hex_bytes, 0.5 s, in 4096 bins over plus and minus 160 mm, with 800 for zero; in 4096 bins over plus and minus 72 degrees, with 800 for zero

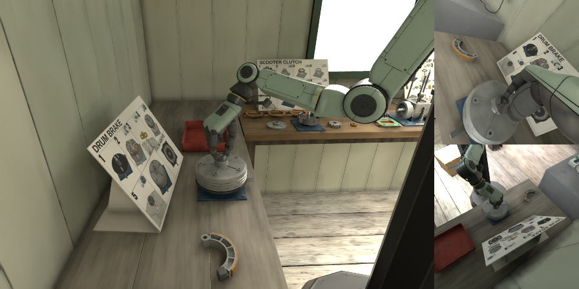R 11 443 806, 0 100 1, -83 0 -56, 9, tips 21 37 148, 21 76 150, 8 54 76, -14 51 68. Camera 575, 0 45 89, 100 0 0

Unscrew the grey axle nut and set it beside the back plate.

8008038007FE7FB2C6FFF800800800800800800800800800800800800
